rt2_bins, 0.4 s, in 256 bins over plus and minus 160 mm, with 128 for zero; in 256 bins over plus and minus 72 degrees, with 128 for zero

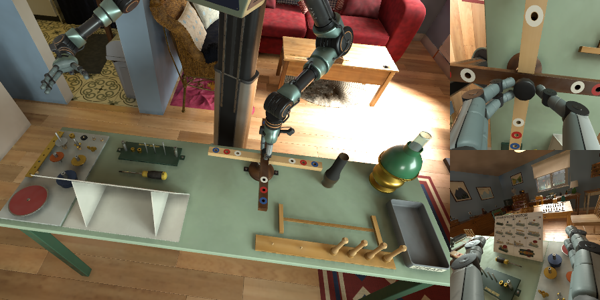R 487 -375 318, 60 79 -7, 78 -61 -17, 126, tips 0 -75 146, 12 74 147, -12 74 147. L 200 333 133, 0 1 -100, 87 50 1, 32, tips 0 25 145, 12 -24 146, -12 -24 146. Base. Camera 858 525 916, -56 -32 -76, -55 84 5

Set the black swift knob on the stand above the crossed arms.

0 128 128 128 128 128 128 0 128 128 128 128 128 128 128 128 128 127 129 128 128 128 213 189 128 128 128 128 128 128 128 129 128 128 128 128
